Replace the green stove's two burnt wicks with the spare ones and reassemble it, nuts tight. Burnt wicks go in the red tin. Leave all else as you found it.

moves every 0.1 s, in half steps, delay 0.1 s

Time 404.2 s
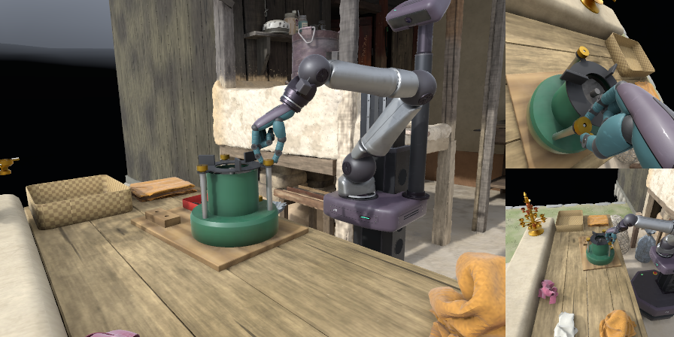C511 R511532462499600500401499513010t510530624i516565626m507545562r490543556l478542551e617492499

R497486496t502489500i500509500m500499503r500499502l500499501
R496468498t504475499i500523499m500499507r500498506l500498504
R496452503t504477500i500522499m500498507r500499505l500499503
R500442504t503486500i500514499m500500506r500499503l501499505e498492508
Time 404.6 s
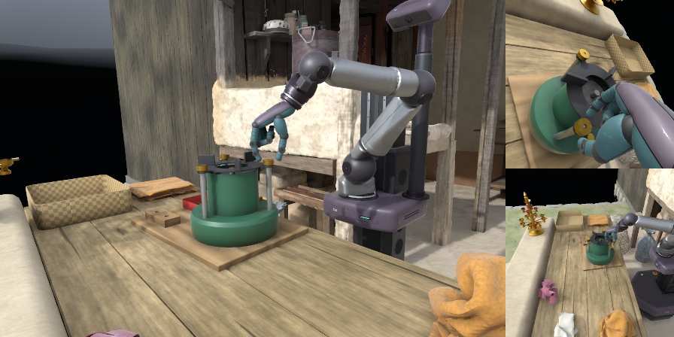C511 R511528461499600500401499512035t513513624i515582626m507543567r490541560l478540554e616490500

R509428513m500500505r500500502l501499504e503488517
R519416525i499500500r500500502l501499504e508484526
R530412536r500500502l500500502e515480538
R534416540m499500501r500500502e519480540
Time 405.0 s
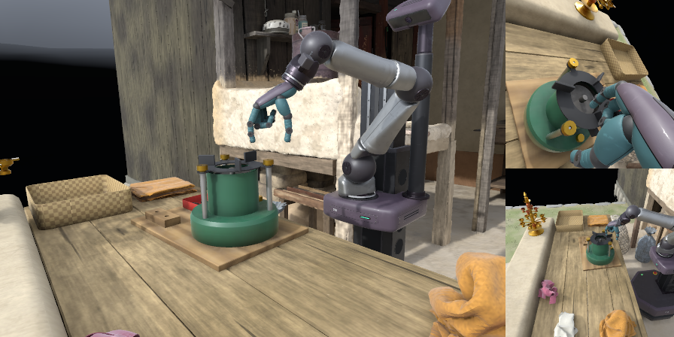C511 R514514464499600500401499512047t515504624i515590625m507543573r490541563l479539558e616488504

R530432536r500500502l500500501e519482535
R522450528r500500502e515488525
R510474516
R503490508r500500501
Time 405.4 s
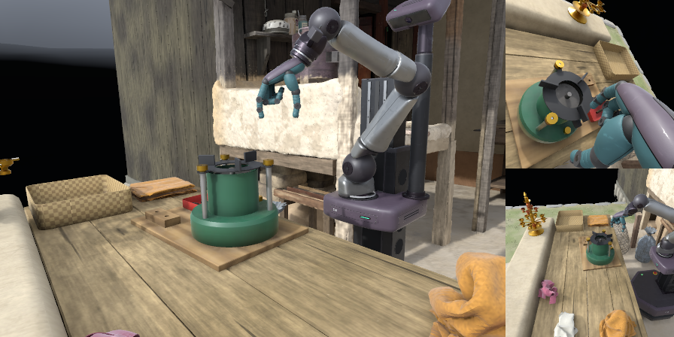C511 R520503470499600500401499512047t515504624i515589625m506543574r490540565l478539560e618485509

hold
hold
hold
hold
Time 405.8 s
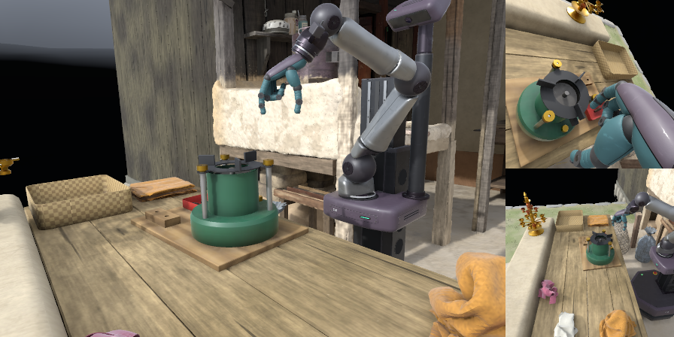C511 R520502471499600500401499512047t515504624i515589625m506543574r490540566l478539560e618485510

hold
hold
hold
hold
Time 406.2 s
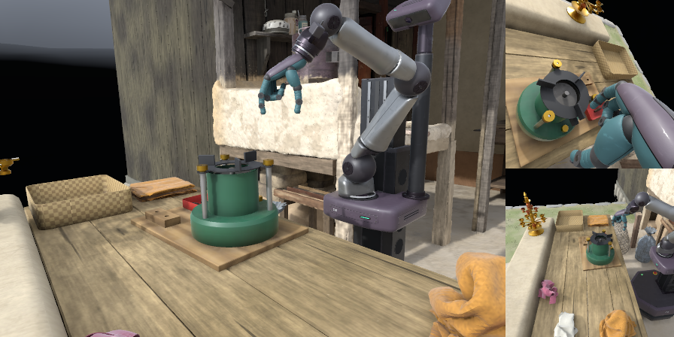C511 R520502471499600500401499512047t515504624i515589625m506543574r490540566l478539560e618485510

hold
hold
hold
hold
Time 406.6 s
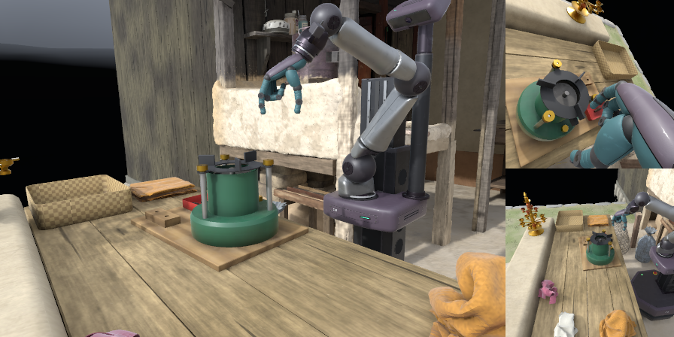C511 R520502471499600500401499512047t515504624i515589625m506543574r490540566l478539560e618485510

done
